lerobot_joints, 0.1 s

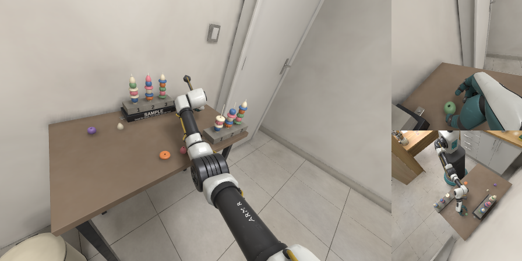R joints 79 14 45 -16 -59 84, 822 -441 49, 66 16 -73, 24 -97 0, 27, tips 15 18 125, 15 76 126, 6 43 74, -10 40 66, -21 39 60. Torso joints 138. Base. Head -32 24. Camera 207 -53 430, 64 -49 -60, -51 -85 14
{"j1.pos": 78.8, "j2.pos": 13.8, "j3.pos": 45.2, "j4.pos": -16.1, "j5.pos": -59.0, "j6.pos": 83.6, "grip.pos": 28, "thumb_x.pos": 14.5, "thumb_y.pos": 17.6, "thumb_z.pos": 124.8, "index_x.pos": 14.9, "index_y.pos": 76.1, "index_z.pos": 125.7, "middle_x.pos": 6.0, "middle_y.pos": 43.2, "middle_z.pos": 74.1, "ring_x.pos": -10.0, "ring_y.pos": 40.3, "ring_z.pos": 66.0, "little_x.pos": -21.1, "little_y.pos": 38.7, "little_z.pos": 59.7, "t1.pos": 138.5, "forward.pos": 0.0, "left.pos": 0.0, "turn_left.pos": 0.0, "pan.pos": -32.2, "tilt.pos": 23.7}

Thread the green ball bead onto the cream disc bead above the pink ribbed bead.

{"j1.pos": 81.0, "j2.pos": 12.9, "j3.pos": 36.5, "j4.pos": -18.6, "j5.pos": -52.8, "j6.pos": 86.3, "grip.pos": 28, "thumb_x.pos": 14.6, "thumb_y.pos": 17.5, "thumb_z.pos": 124.8, "index_x.pos": 14.9, "index_y.pos": 76.1, "index_z.pos": 125.6, "middle_x.pos": 5.8, "middle_y.pos": 43.4, "middle_z.pos": 73.5, "ring_x.pos": -10.1, "ring_y.pos": 40.1, "ring_z.pos": 65.5, "little_x.pos": -20.8, "little_y.pos": 38.6, "little_z.pos": 59.8, "t1.pos": 138.5, "forward.pos": 0.1, "left.pos": 0.0, "turn_left.pos": 0.0, "pan.pos": -32.3, "tilt.pos": 23.8}
